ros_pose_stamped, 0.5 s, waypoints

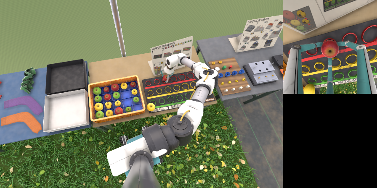R 512 -493 60, 0 0 -100, -84 -54 0, 57, tips 0 -34 198, 31 18 199, -30 18 199. Base. Camera 29 -34 1253, 33 -13 -93, -39 -92 0
pose: {position: {x: 0.5125, y: -0.4935, z: 0.0600}, orientation: {x: 0.879, y: -0.477, z: 0.000, w: 0.001}}
gripper: {position: 0.0569}
thumb: {thumb_x: 0.0000, thumb_y: -0.0342, thumb_z: 0.1981}
index: {index_x: 0.0307, index_y: 0.0181, index_z: 0.1987}
middle: {middle_x: -0.0296, middle_y: 0.0181, middle_z: 0.1986}
base: {forward: 0.0000, left: 0.0000, turn_left: 0.000}

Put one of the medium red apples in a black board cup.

pose: {position: {x: 0.5124, y: -0.4926, z: 0.0473}, orientation: {x: 0.879, y: -0.477, z: 0.002, w: 0.001}}
gripper: {position: 0.0427}
thumb: {thumb_x: 0.0000, thumb_y: -0.0277, thumb_z: 0.1971}
index: {index_x: 0.0222, index_y: 0.0126, index_z: 0.1972}
middle: {middle_x: -0.0211, middle_y: 0.0131, middle_z: 0.1971}
base: {forward: 0.0001, left: 0.0001, turn_left: 0.000}
